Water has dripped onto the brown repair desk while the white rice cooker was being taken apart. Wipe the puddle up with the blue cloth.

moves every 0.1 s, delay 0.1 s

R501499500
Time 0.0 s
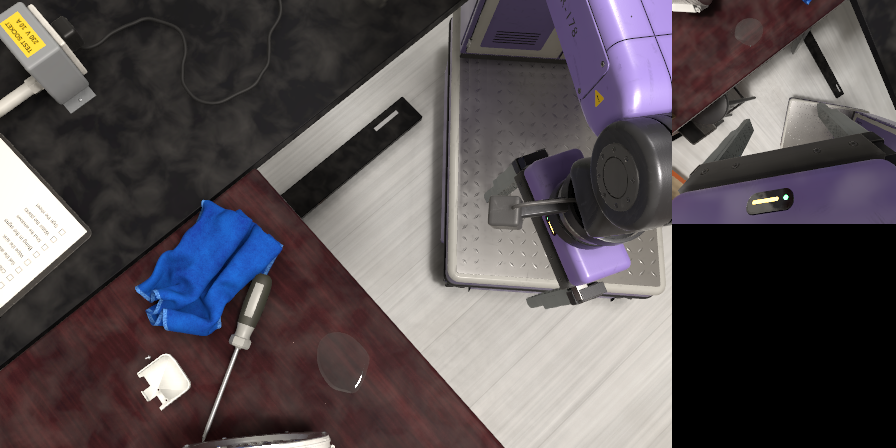C575 R550661288493600503467494594110e550597371

R495500501499500501500
R487502502498500503494
R475506503497499507500
R464509504496498510488
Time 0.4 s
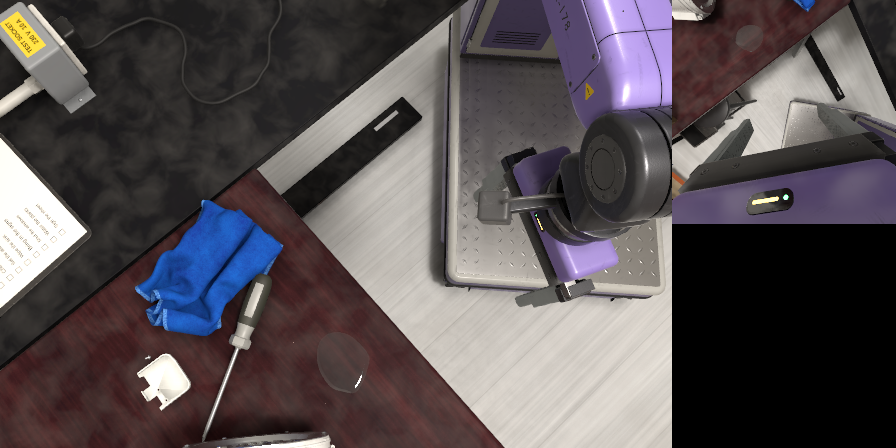C575 R544663289487599501467495594104e552599373

R456510505495498511500e510510516
R452511506494499512495
R450510506494498513500
R450510506494498513495
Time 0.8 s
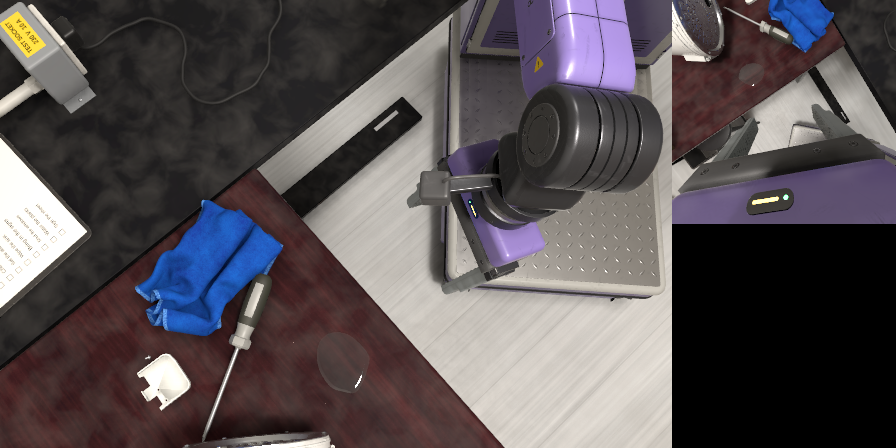C575 R523668291471595492465497594093e556605380

R450511506494498514500
R450512505493498515494
R451512504493498516500e513522513
R454512504493498516500e513525510
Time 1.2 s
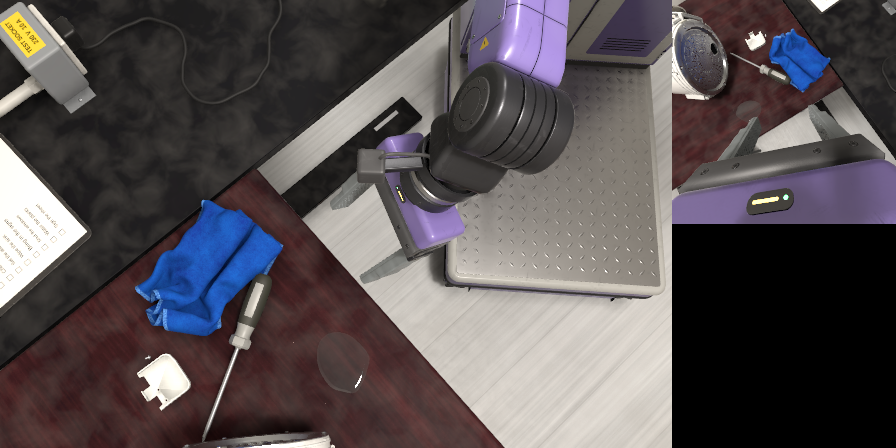C575 R499674294450585481463498593082e561615386

R456513503493498514500e512528507
R456516503494499512500
R456518502495499510500
R456521501496499509497
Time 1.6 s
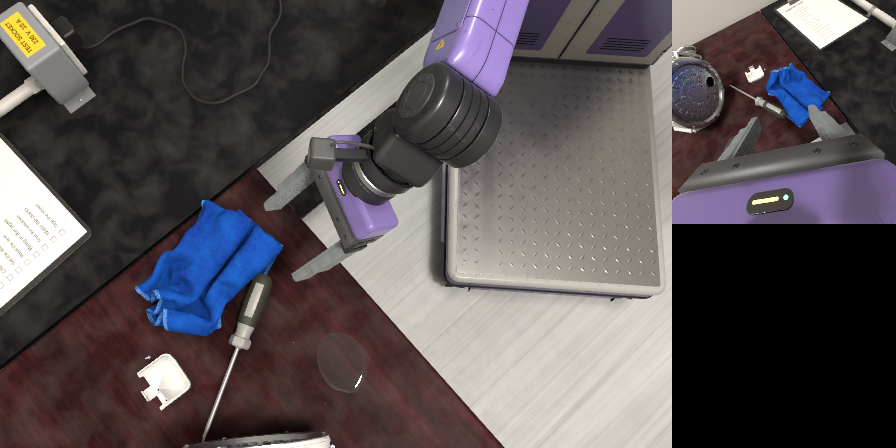C575 R481681295439575475461500592082e564626386

R458522501496499509500
R462522501496499509500
R469519500496499508500
R478514499497499506500
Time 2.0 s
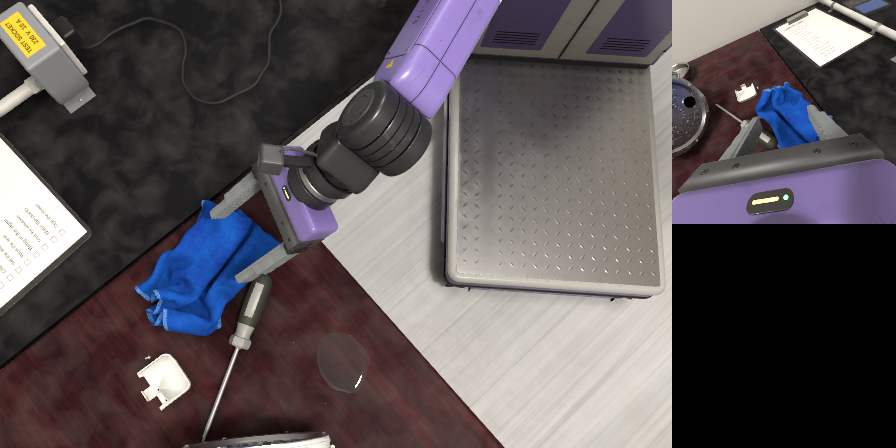C575 R464691295431566470460500592079e564635382

R488508499
R496502500
R500499500500500501500
hold
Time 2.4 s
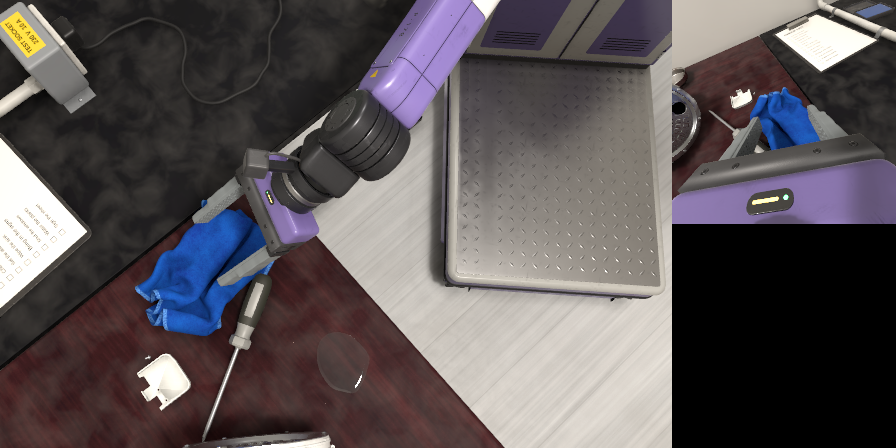C575 R461694295429564469459500591079e564638380

hold
R498503499
R494509497
R489516495
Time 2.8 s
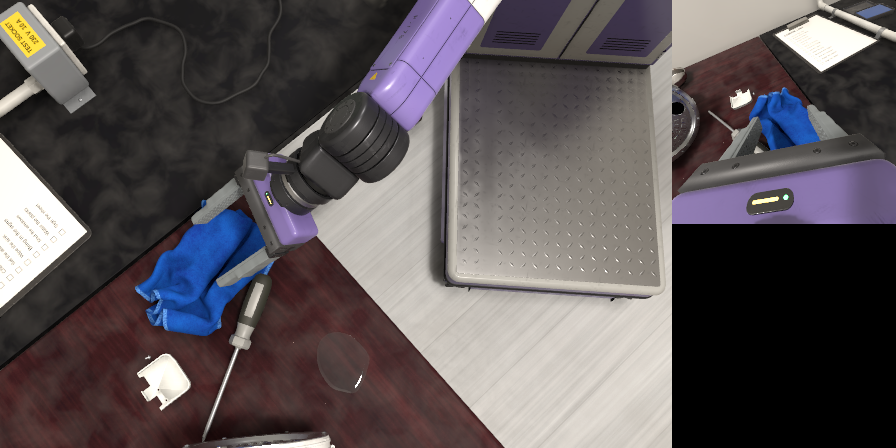C575 R460696294429563469459500591079e563639379

R486522494
R487523495
R492521497
R496517499
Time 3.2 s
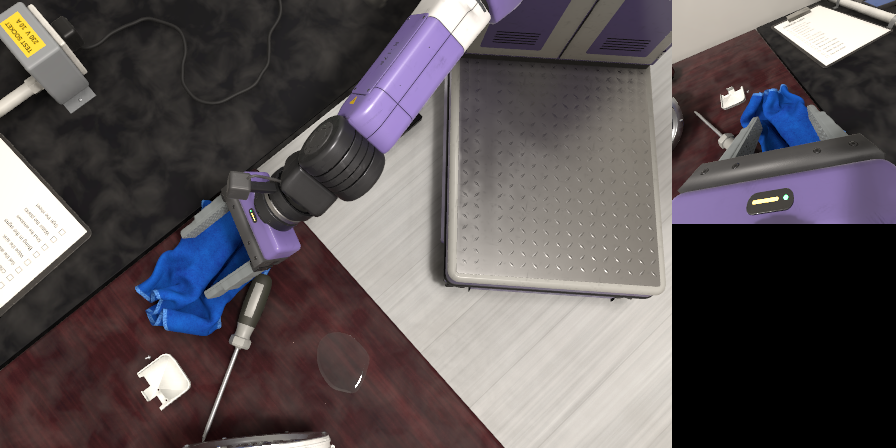C575 R454706292429564468459500591079e561643372

R499515499
R500510500
hold
R501503500500500500490
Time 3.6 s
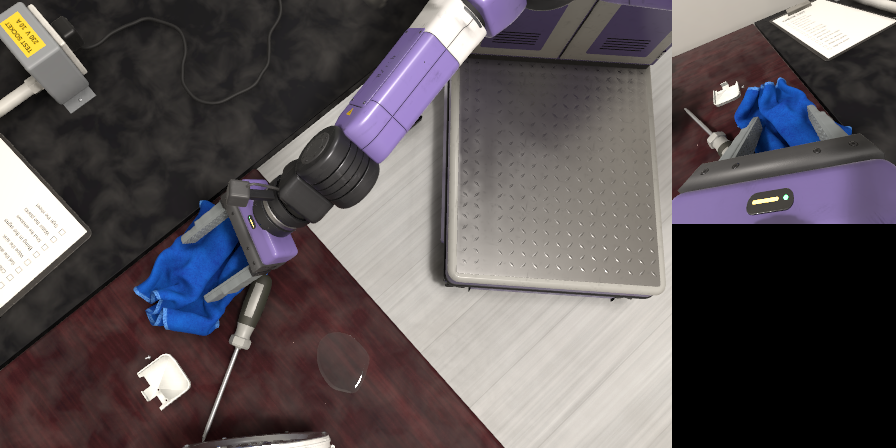C575 R454710292429563468459500591079e561645371

R501503500500500500490
R501503501501500500490
R500503501501500499490
R500503501501501499490
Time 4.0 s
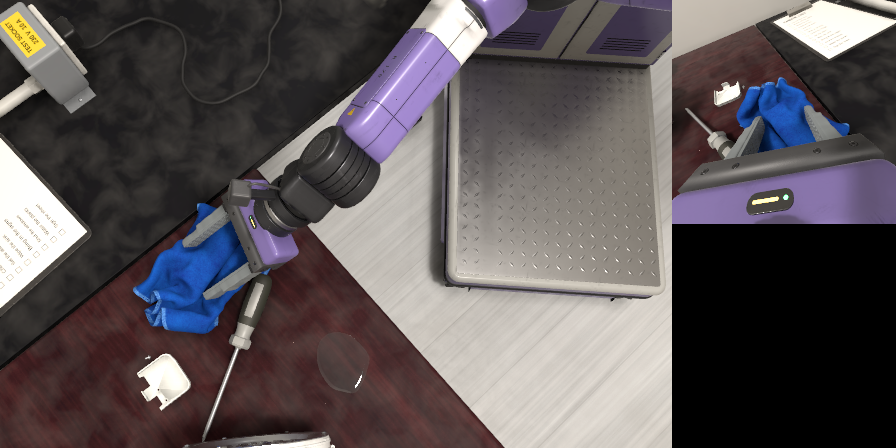C575 R454710292429562467459501591060e561645371

R501503501501501499493
hold
hold
R501503501501500500490
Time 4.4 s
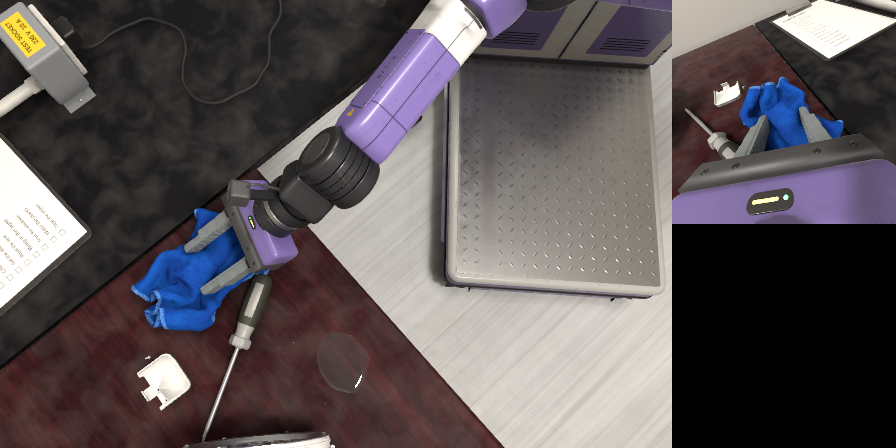C575 R454710292429562468459500591044e561645371

R501503501501500500490
R501503501501500499490
R501503501501500499490
R501503502501500499491
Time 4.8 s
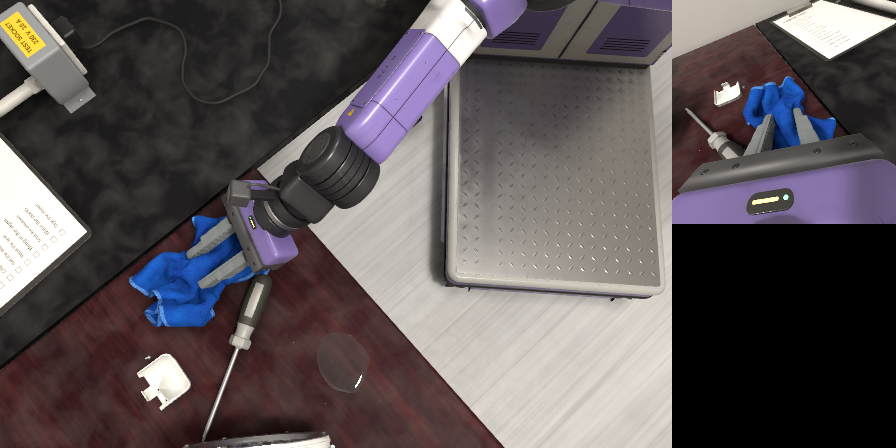C575 R454710292429562467459500591034e561645371

hold
R501503501501501499490
R501502501501501499490e501505498
R501502501501500499491e501504499
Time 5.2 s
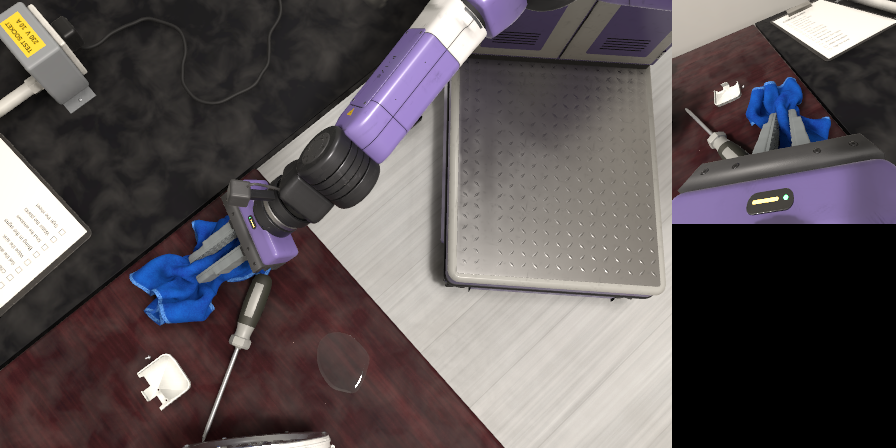C575 R454710292429563468459500591019e562646371

R501502501501500500491e500501499
R501503501500500500492
R501502501500500499492
R501502501501500499493
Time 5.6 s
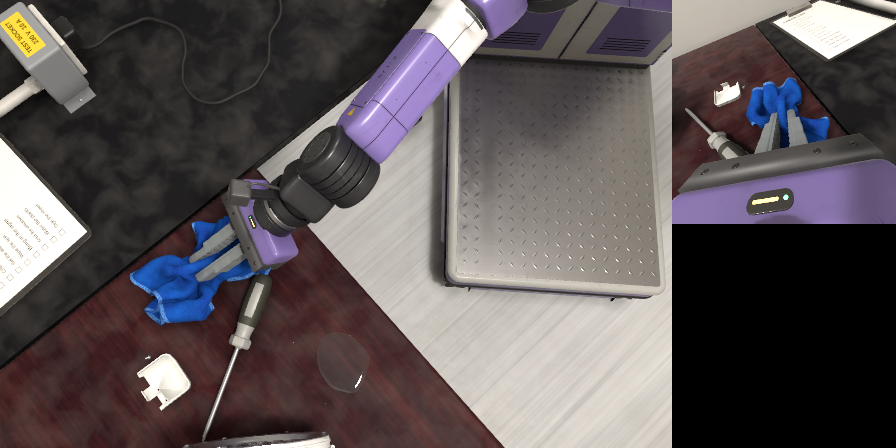C575 R454710292429562467459501591015e562646371

hold
hold
hold
hold
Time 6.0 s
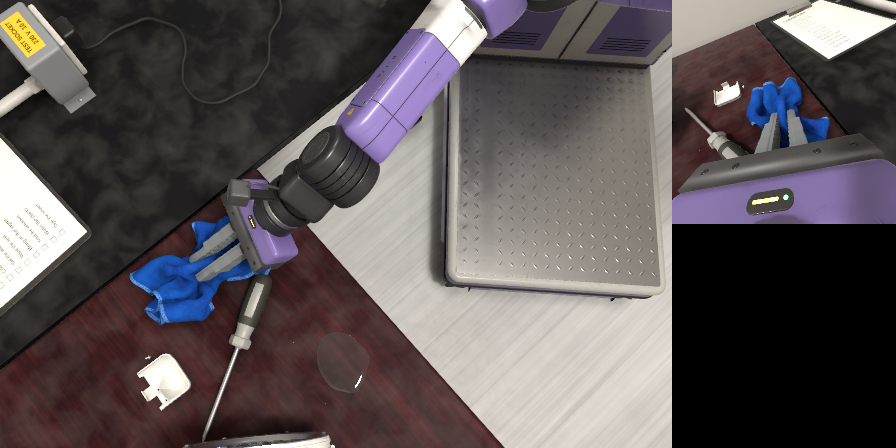C575 R454710292429563468459500591015e562646371

R501494501
R501483501
R500468500
R500457500
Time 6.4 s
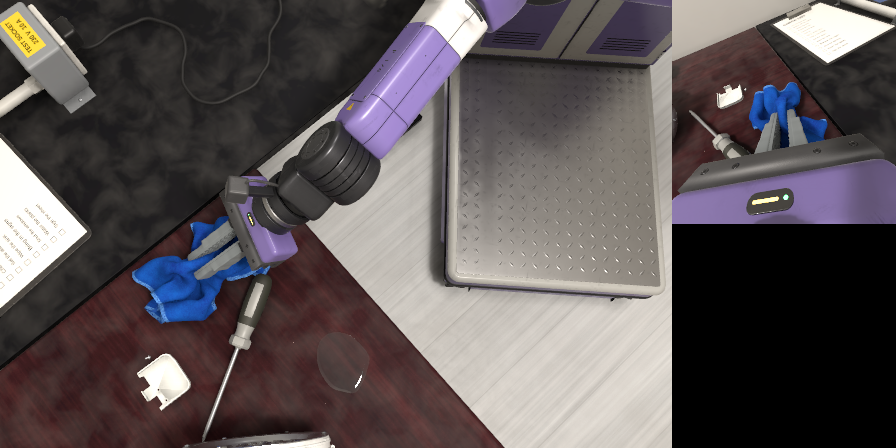C575 R454703292429563468459500591014e561641373

R501452500500500500500
R502450499
R508450495e496475508
R516455490
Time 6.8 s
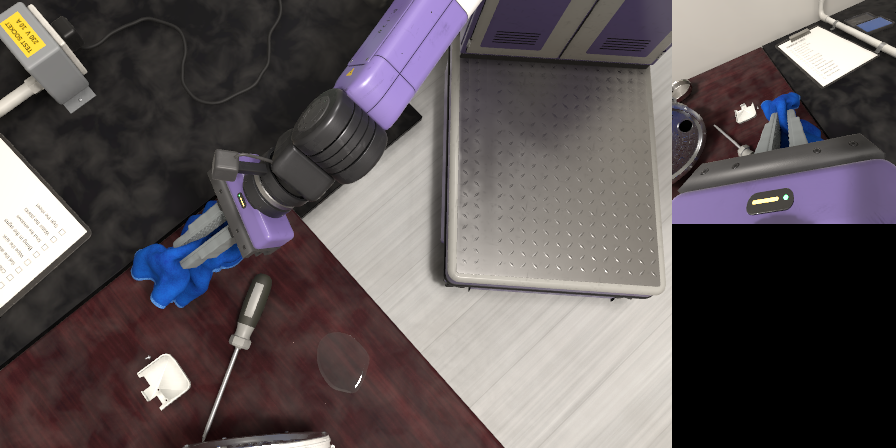C575 R456679290429563468459500591014e558629377

R527467483
R536480477501500499500
R541491474
R542497472
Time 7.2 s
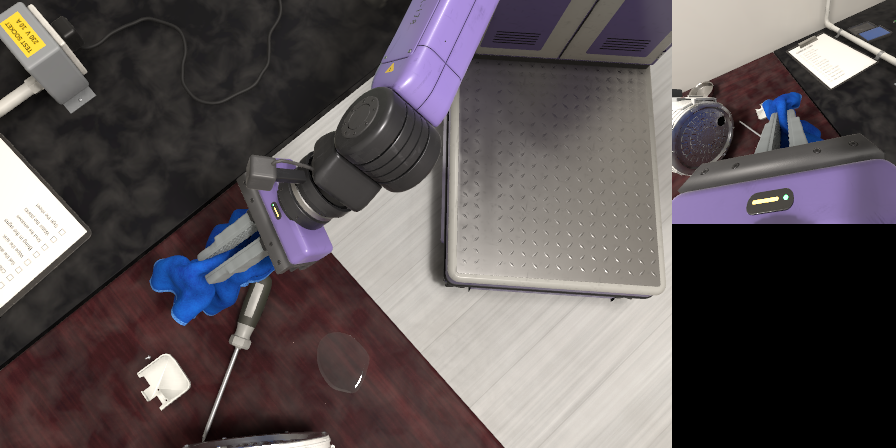C575 R470672282430564469459500591014e558627378

R542500472500500499500
R543500472
R543501472501500499500
R542503473501501499500
